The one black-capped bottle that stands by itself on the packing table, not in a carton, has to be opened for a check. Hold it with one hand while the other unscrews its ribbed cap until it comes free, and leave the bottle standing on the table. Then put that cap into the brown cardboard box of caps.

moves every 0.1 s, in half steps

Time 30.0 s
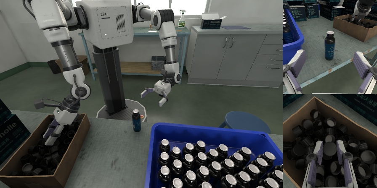C534 R408600328444567452435500576029e423489377 L506593373436514425424500565096e527515448

R501496503500500500523
hold
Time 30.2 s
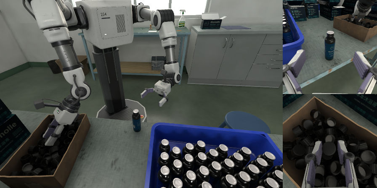C534 R408599328444567452435500576042e423489377 L506593373436514425424500565096e527515448

hold
R498498504
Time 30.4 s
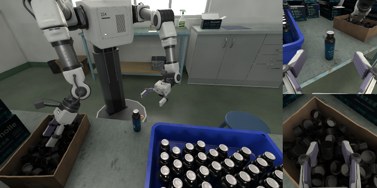C534 R408599328444567452435500576052e423489378 L506593373436514425424500565096e527515448

R498496504
R502490505
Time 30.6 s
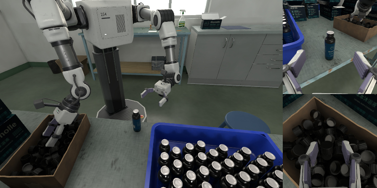C534 R408599328444567452435500576052e422489377 L506593373436514425424500565096e527515448

R506478507498500499540
R508460510500500500540
